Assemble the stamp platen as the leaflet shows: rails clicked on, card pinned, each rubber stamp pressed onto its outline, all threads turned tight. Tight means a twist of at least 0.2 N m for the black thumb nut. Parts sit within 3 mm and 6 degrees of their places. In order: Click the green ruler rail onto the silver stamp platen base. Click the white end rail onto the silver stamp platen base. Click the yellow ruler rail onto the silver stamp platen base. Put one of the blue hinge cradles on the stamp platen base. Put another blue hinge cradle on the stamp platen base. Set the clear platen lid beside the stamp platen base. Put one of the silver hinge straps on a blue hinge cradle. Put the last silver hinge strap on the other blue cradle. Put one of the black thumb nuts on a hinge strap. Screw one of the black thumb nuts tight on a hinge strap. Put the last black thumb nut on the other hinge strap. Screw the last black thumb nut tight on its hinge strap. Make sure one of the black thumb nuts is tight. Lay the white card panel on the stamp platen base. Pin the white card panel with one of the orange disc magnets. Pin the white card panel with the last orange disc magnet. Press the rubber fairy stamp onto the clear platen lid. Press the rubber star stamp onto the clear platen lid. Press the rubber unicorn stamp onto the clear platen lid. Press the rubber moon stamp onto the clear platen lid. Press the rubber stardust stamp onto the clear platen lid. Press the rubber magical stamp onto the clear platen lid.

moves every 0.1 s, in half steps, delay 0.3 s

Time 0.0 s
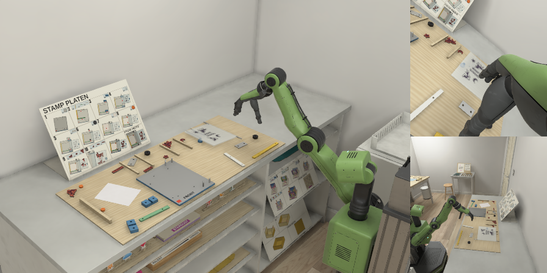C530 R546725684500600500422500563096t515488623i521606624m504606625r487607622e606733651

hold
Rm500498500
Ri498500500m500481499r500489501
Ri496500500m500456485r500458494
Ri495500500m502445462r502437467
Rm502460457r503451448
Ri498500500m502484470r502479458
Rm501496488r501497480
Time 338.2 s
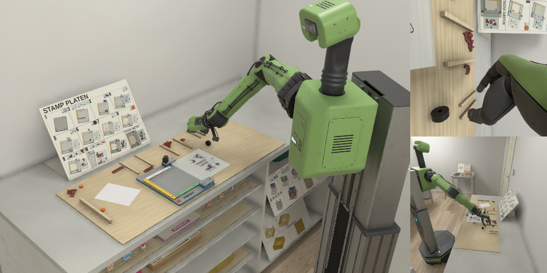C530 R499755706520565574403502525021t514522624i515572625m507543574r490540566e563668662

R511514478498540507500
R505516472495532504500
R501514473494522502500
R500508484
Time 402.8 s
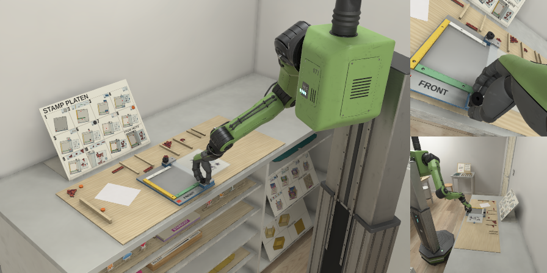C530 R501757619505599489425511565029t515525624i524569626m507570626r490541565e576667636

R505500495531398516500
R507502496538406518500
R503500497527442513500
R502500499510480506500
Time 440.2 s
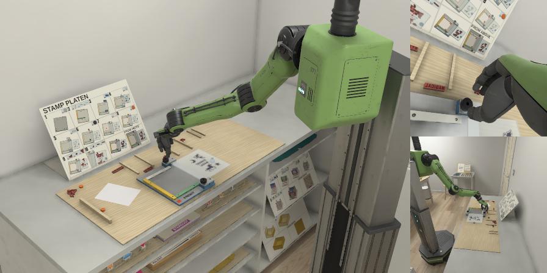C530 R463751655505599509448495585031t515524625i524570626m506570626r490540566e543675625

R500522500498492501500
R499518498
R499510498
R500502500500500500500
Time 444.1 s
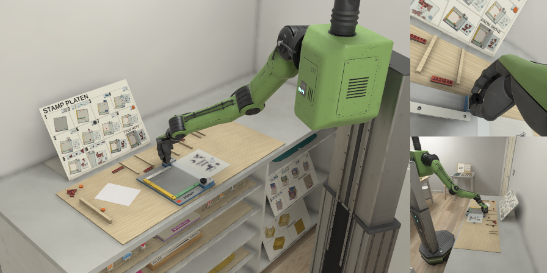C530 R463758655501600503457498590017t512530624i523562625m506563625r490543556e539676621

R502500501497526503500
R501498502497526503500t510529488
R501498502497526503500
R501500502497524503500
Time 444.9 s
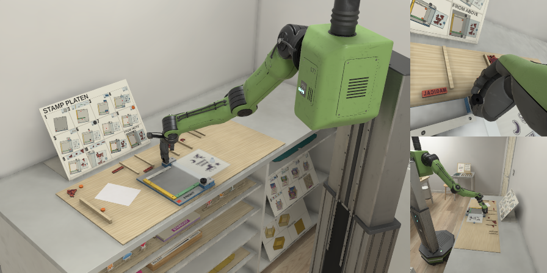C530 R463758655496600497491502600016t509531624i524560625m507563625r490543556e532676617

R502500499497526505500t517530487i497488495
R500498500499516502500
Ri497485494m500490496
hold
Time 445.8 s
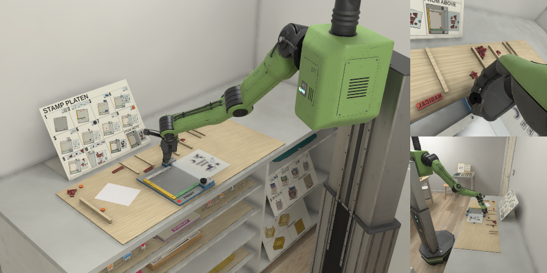C530 R464758655492600497512504599015t511531624i524562625m506560624r490543556e529675615

R496498499501480498500t502498500i500504500m500504500
R498498499503464495500t503495500i500504500m500506500r500499502
R498498499507436490500t504496500m501506500r500498506
R499500496515408486500t504498500m501503501r501497507
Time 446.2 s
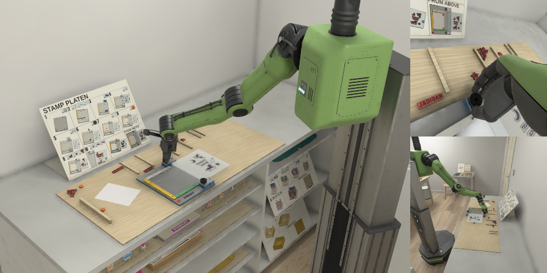C530 R463758655493600497504504600022t510527624i524566625m506564624r490543556e530675616

R499500496520396484500t502500500r500498506
R500502494523402485500r500499504
R500502494516438491500r500500503
R499502496506478498500
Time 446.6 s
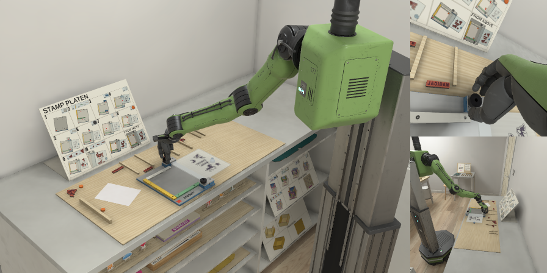C530 R463757655504600506446497584029t514524624i524568625m506569625r490540563e541676622

Rt501501500
hold
R502500499500500500500
hold
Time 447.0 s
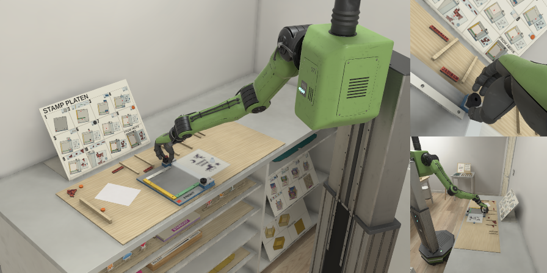C530 R463757655504599514425494566029t515524624i524568625m506569625r490540566e545676625

R500500500500502500500t500504500i499496500m500495500
R498502499498506501500
R497502497498506501500i500496500m500495500
R499500498498504501500t500503500i500496500m500495500
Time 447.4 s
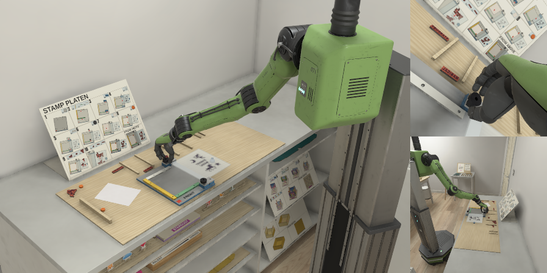C530 R463758655505599514425494566027t515526624i524567625m506567625r490540566e545676625

Rt500498500i500496500m499500500
Rt500499500i499500500m500499499
Rt501511497i499496498m500494497r500500499
Rt502520494i499491497m500489496r500500497
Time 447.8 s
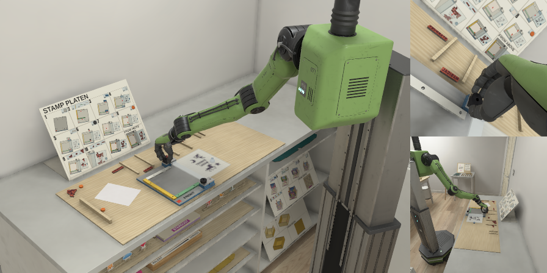C530 R463758655504599513427495568021t515527624i524563626m506564626r490540566e544676624

Rt502517495m499490496
Rt502519494i499491497m499489496r500500497
Ri498491497r500500497
hold
Rr500500497
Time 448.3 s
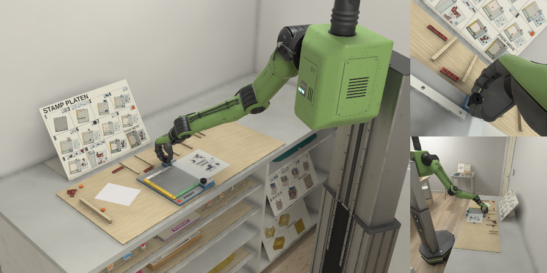C530 R463758655505599513427495568017t515530623i524562625m506563625r490540563e544676624

hold
Rr500501497
hold
hold
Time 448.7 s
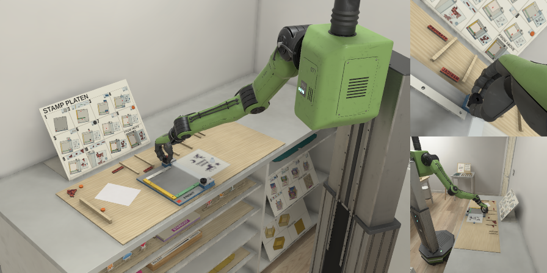C530 R463758655505599513427495568017t515530624i524562625m506563625r490540559e544676624

R500500500496510501500r500501499
R500500500495520504500
R501500502493524504500t503520494i498491497m500489495r500501499
R501500502495526504500t504523492i498489496m500487494r500501499
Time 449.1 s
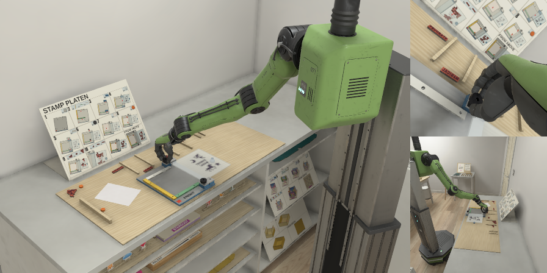C530 R463758655504599512429495570017t514530624i524562625m506563625r490541557e543676624

R501500502494526502500t505526491i498488496m500486494
R502500501495526504500t507527490m499485493
R502498501495526504500
R502500501495526504500t509528489
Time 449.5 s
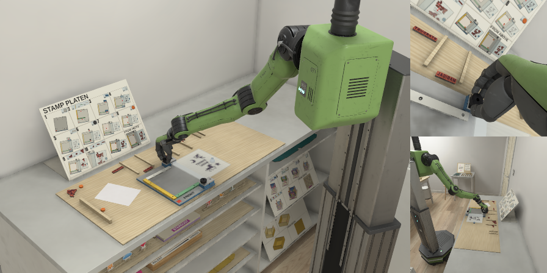C530 R462758655504600506443497582017t511530624i523561624m507563625r490543556e541677622

R502500501495526504500
R505500503497526503500
R505500505497526503500
R505500505497526503500
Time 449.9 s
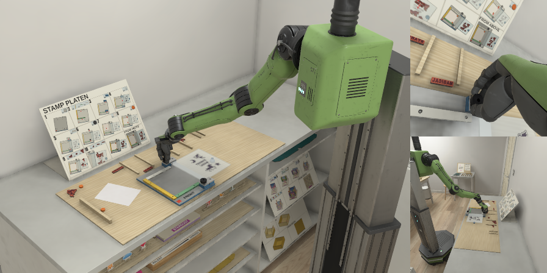C530 R462758655501600502460499591016t514530623i524560624m505564625r490543556e538676620

R505498503497526503500
R503498503497526503500t507527490m500484493
R503500503497526503500
R502498501497524503500
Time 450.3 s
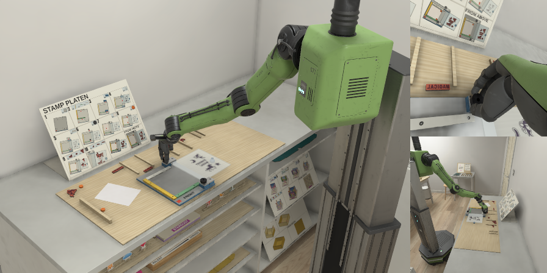C530 R462758655498600499477501597016t513530623i524561625m505563625r490543556e535676619

R502498501497524503500t510527489
R502500501497524503500
R502498499498516501500
hold
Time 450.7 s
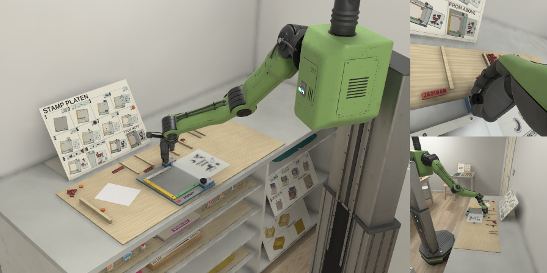C530 R462758655495600497495503600017t511530624i524560625m506563625r490543556e532676617

hold
R506500500500502500500
hold
Rt503526490
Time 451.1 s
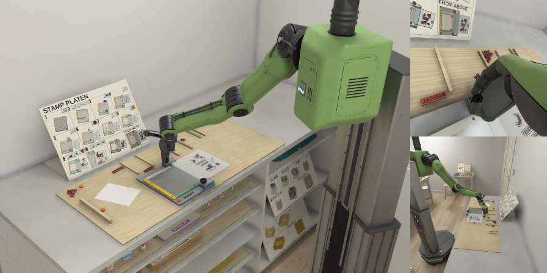C530 R462758655494600496501504600016t518531623i523560624m506564625r490543556e530675616

R504500499t502520493i498493497m500487494
R504498499t501507498i499498499m500495498
R506498498501498498500t500499500i500501500m500501500
R504498501501496498500t500498500i500502500m499502500
R504498501501492498500t500497500i500502500m500503500
R502498499503482497500t500497500i500503500m500504500
R499498498503468495500m500503500
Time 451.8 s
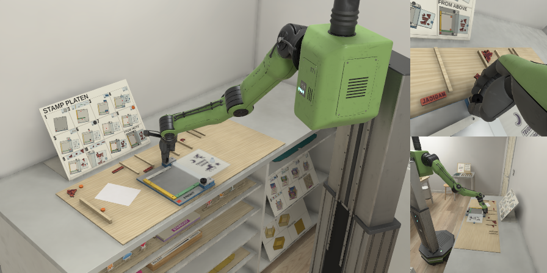C530 R462757655495600497501504600020t517529624i524562625m506565626r490543556e530675616

R498500499507452494500t500498500
R498500499510438493500t500499500i500502500r500499502
R499500496512432490500t499500500i500502500r500498505
R498500494512438492500i500502501r500499505
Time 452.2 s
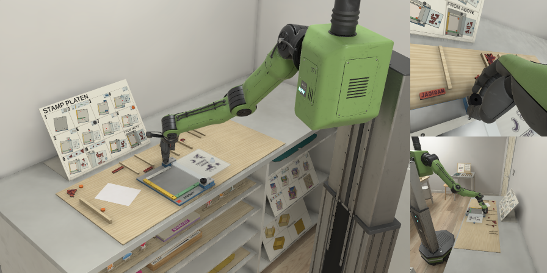C530 R463757655499600498483501599026t517526624i524565625m506569626r490543556e535676619

R499502496509462495500t498500501r500499506
R499500498504486499500i500501500r500499505
Rr500499504
Ri500501500
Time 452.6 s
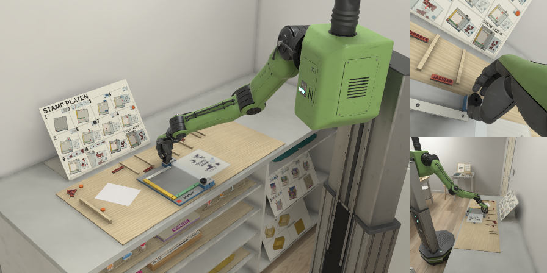C530 R463757655504600507441496581028t517525624i524568625m506569626r490541561e542676623

Rr500500501
Rr500500501
R500500500500502500500t500506500i500494500m501494500
R500500500498506501500
R499500498498506501500t500506500i500494500m500494500
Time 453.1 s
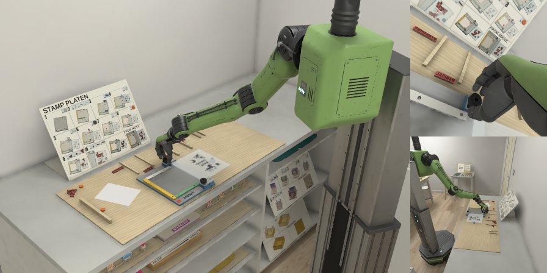C530 R463757655504600508439496579029t515525625i524569626m506569626r490540566e542676623

R500500500t500500499i500496500
Rt501512496i499494498m499494497r500500499
Rt502523492i498489496m499489495r500500497
Rt503527490i498488495m500488494
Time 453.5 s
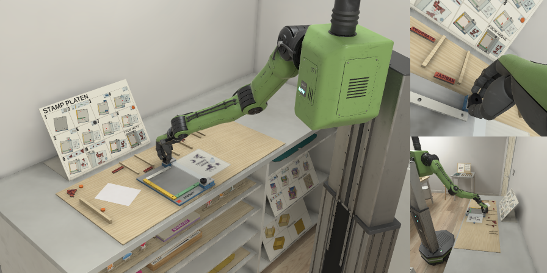C530 R463757655503600507441496581021t515528625i524563626m506564626r490540566e542676623

Rt502522493i498491497m500491496r500500497
Rr500500497
Rr500500497
Rr500500497
Rt502524492i498489496m500489495r500501497
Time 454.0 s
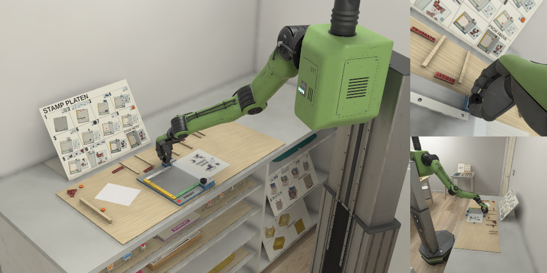C530 R463757655504600507441496581018t515530624i524562625m506563625r490540562e542676623

Rt503527490i498488495m500487494r500501497
Rt503529489i498487495m499486494
Rr500501498
hold
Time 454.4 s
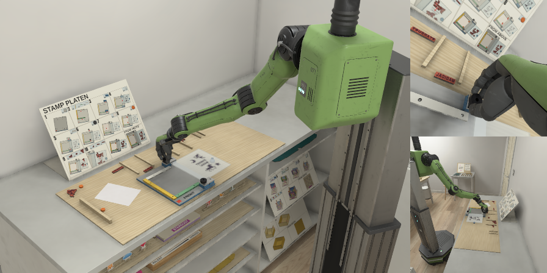C530 R463757655504600507441496581017t515530624i524562625m506563625r490541558e542676623

Rr500501499
R501500502498506501500
R501500502497516503500
R501498502495524504500
R501498502495526504500
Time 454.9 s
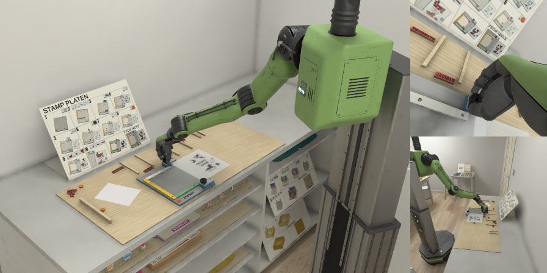C530 R463757655504600507442496581017t516530624i524562625m505563625r490542556e541676622

R501500502495524504500
R501498502495524504500t504526490i497489496m500488494r500501500
R501498502495526504500t505529489i497487496m500487494
R501500502497526503500
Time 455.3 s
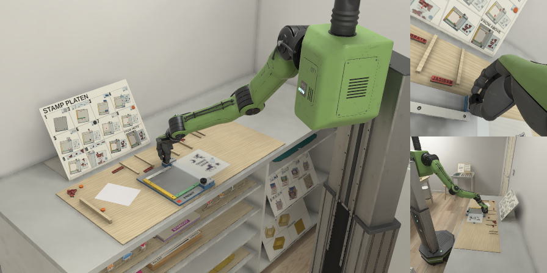C530 R463758655502600502458499591016t513530624i524561625m505562625r490542556e539676621

R502498501497524503500t507529488
R502498501497524503500
R502500501497526503500
R502500501497526503500t510529489i498487495
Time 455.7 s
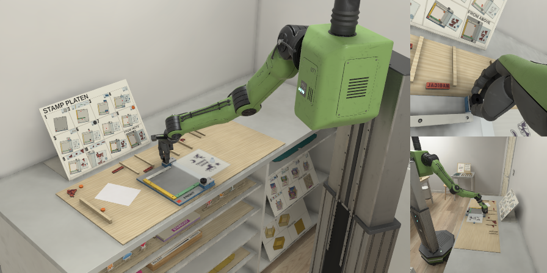C530 R463757655499600499473500596016t511530624i524561625m505563625r490543556e536676619

R502500501497526503500
R502498499497526503500t512529489m500486494
R502498499497526505500
R500500500497524505500t514529488
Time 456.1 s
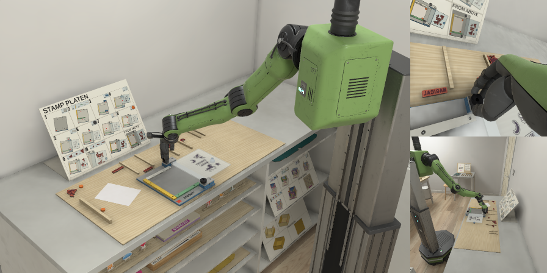C530 R463757655496600497491502600016t509531624i524560625m505563625r490543556e532676617

R500500500497524505500
R500498500498526507500
R500500500500520506500t517528489i496486495
R496498501499510504500
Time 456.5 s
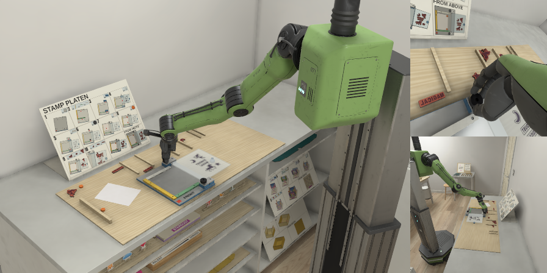C530 R463757655493600496510504599015t508531623i525560625m506563625r490543556e528675615

R496498501
Rt517528488i496484494m500489495
R494498502500500500500
Rt518529488i496484493
